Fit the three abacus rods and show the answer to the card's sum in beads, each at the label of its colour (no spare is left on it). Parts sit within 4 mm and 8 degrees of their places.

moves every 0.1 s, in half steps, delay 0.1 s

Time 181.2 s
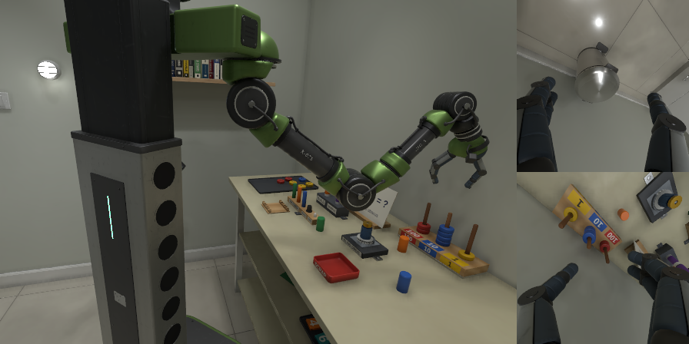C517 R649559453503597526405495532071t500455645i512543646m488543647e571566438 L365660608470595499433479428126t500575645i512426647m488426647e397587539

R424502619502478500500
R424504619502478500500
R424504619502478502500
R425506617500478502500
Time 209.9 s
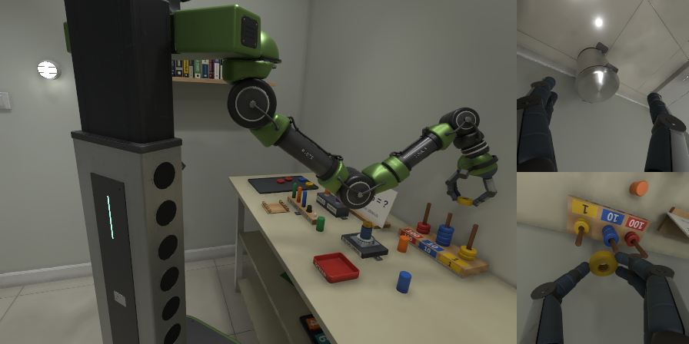C517 R664572443516596521437493578034t500474645i512525647m488525647e573564438 L365660608470595499433479428126t500575645i512426647m488426647e397587538

R523502461t500510498i500493498m500490498
R513500475500502498500t500508498i500495498m500492498
R508498485i500495499
hold
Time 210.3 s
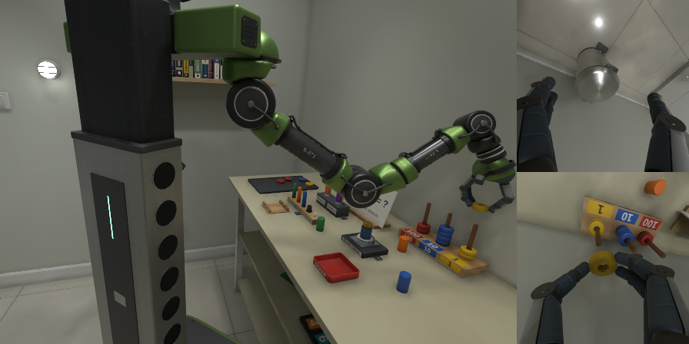C517 R668573437517596521438494578034t500474645i512524646m488525647e574563436 L365660608470595499433479428126t500575645i512426647m488426647e397587538

R501498496
R498498498
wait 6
R494498499
hold
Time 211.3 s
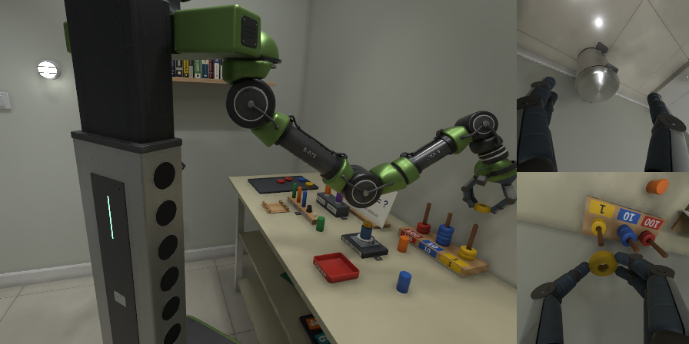C517 R668573437517596521438494579034t500474645i512524646m488525647e574562435 L365660608470595499433479428126t500575645i512426647m488426647e397587538

hold
hold
R498496500
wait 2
R498512500
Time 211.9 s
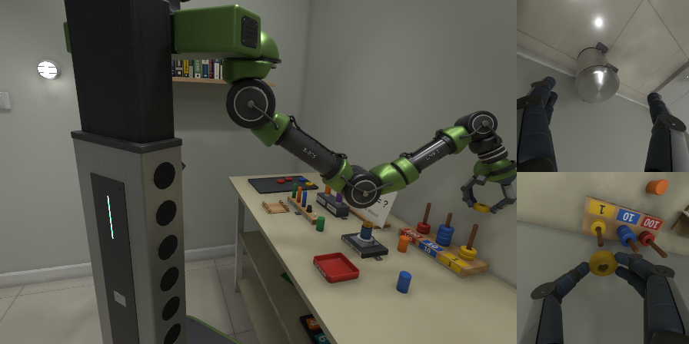C517 R668573437517596521438494579034t500474645i512524646m488525647e574563435 L365660608470595499433479428126t500575645i512426647m488426647e397587538

R498528500
R498548500
R498558500
R498562500
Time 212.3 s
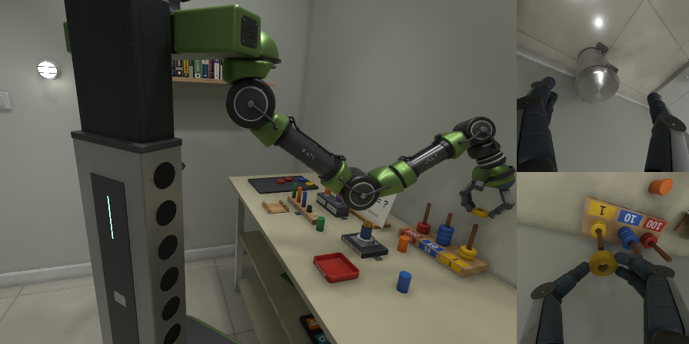C517 R668578437517596521438494579034t500474645i512524646m488525647e573564435 L365660608470595499433479428126t500575645i512426647m488426647e397587538

R498560500
R498568500
R498578500
R498586500
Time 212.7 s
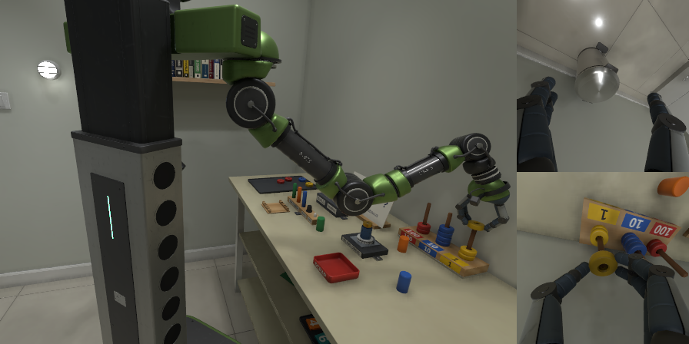C517 R668589437517596521438494578034t500474645i512524646m488525647e569568435 L365660608470595499433479428126t500575645i512426647m488426647e397587538

R496586499
R496572499
R496550498
R498528498
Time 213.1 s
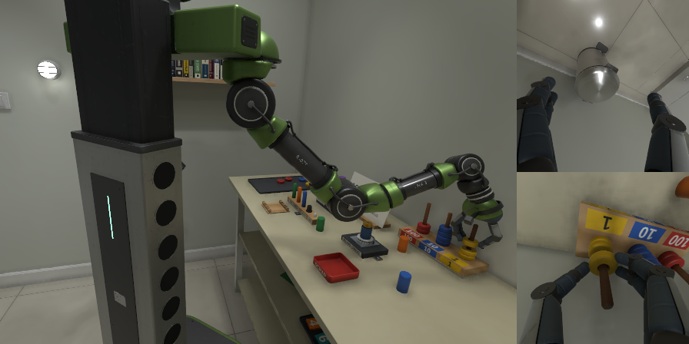C517 R668603437517596521438494579034t500474645i512524646m488525647e565574435 L365660608470595499433479428126t500575645i512426647m488426647e397587538

hold
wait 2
R498498500t500506499i500496499m500494499
R498494500t500502500i500498500m500498500
R498482500t500499500i500501500m500501500
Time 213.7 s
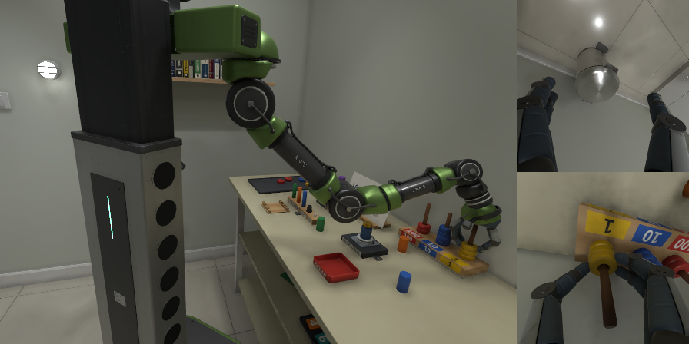C517 R668605437517596521438494579034t500474645i512525646m488525647e565574435 L365660608470595499433479428126t500575645i512426647m488426647e397587538

R498464500t500498500i500502500m500502500
R498432500t500497500i500504500m500503500
R494402499t500496500i500505500m500504500
R484380500501502494500t500489500i500512500m500512500
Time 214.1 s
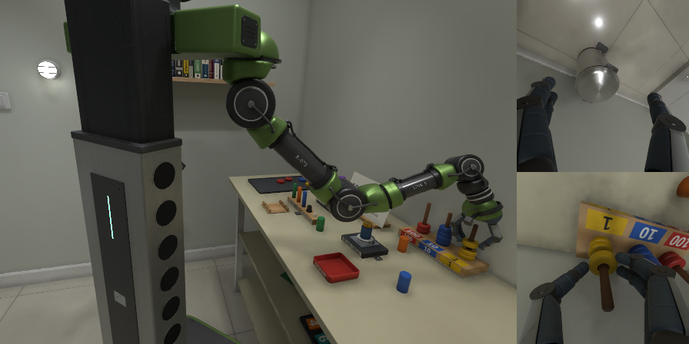C517 R668600437517596521438494579039t500471646i512527647m488527647e566573435 L365660608470595499433479428126t500575645i512426647m488426647e397587539

R470368500500502486500t500485500i500516500m500516499
R443376501501504476500
R417388502500504468500
R391416502501506462500
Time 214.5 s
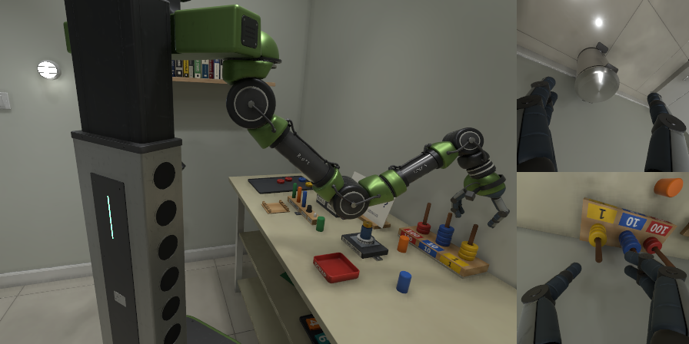C517 R664580437524595521439498579066t500458646i512541647m488541647e567572435 L365660608470595499434479428126t500575645i512426647m488426647e397587538

R371442502501506458500
R359472502501508458500
R354496504501508460500
R360514504501506462500
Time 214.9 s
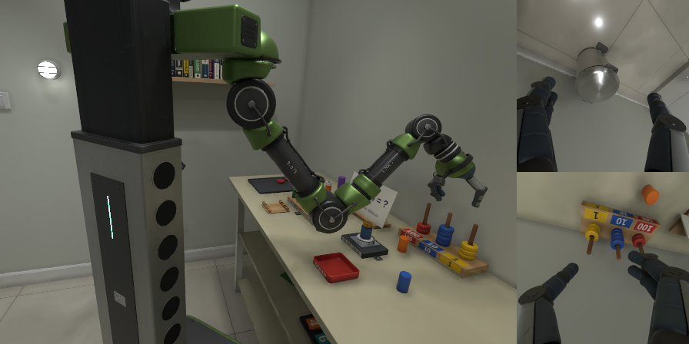C517 R643569438549585519444513582071t500455646i512544647m488544646e545589436 L365660608470595499433479428126t500575645i512426647m488426647e397587538

R371524502502504468500
R397524501501502478500
R427520501502502488500
R460512499
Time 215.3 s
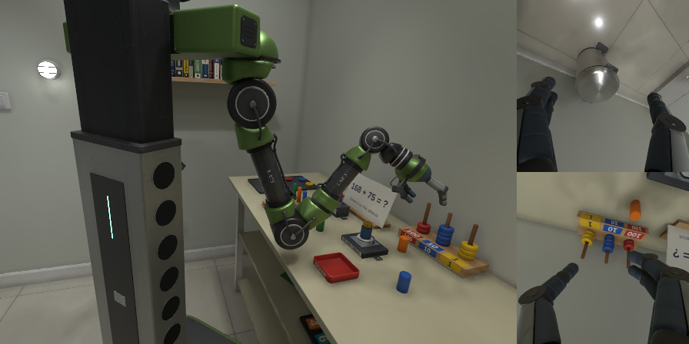C517 R623572439563575518449522583071t500455646i512544647m488544646e522600435 L365661608470596499433479428126t500575645i512426647m488426647e397587539

R482508500500500498500
hold
hold
hold
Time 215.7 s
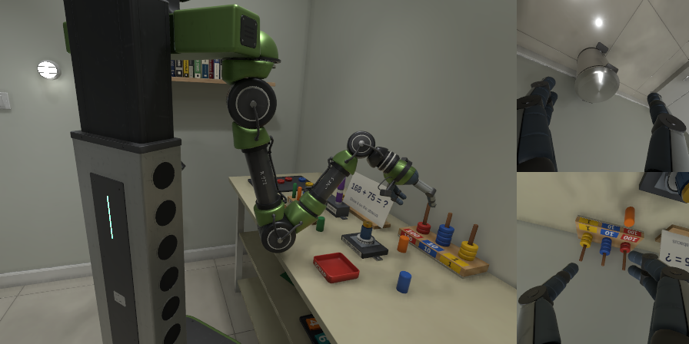C517 R620573439564574518450523583071t500455646i512544647m488544646e519601435 L365661609470596499433479428126t500575645i512426647m488426647e397587539

hold
hold
R501500496
R502500496
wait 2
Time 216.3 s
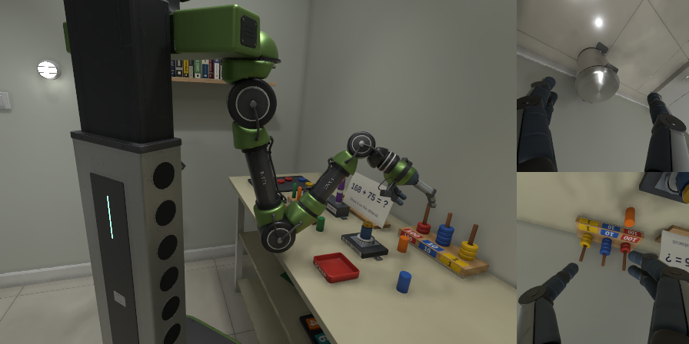C517 R620573439564574518450523583071t500455646i512544647m488544646e519601435 L365661608470596499433479428126t500575645i512426647m488426647e397587539

hold
hold
hold
hold
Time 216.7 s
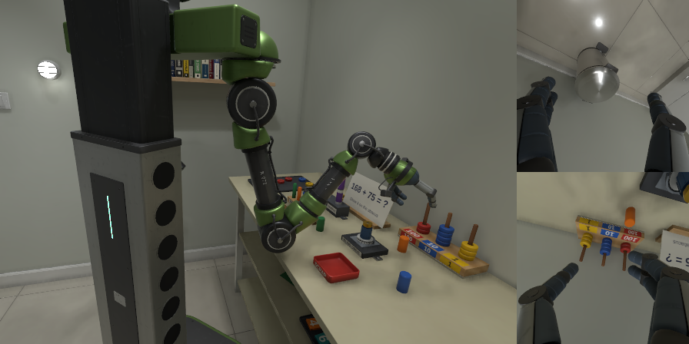C517 R620573439564574518450523583071t500455646i512544647m488544646e519600435 L365661608470596499433479428126t500575645i512426647m488426647e397587539

hold
hold
hold
hold
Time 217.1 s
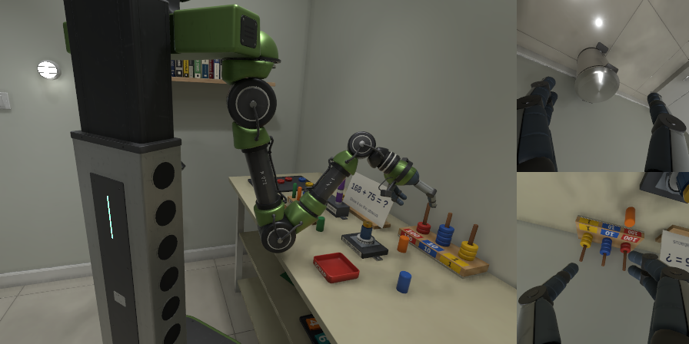C517 R620573439564574518450523583071t500455646i512544647m488544646e519600435 L365661608470596499433479428126t500575645i512426647m488426647e397587539

done
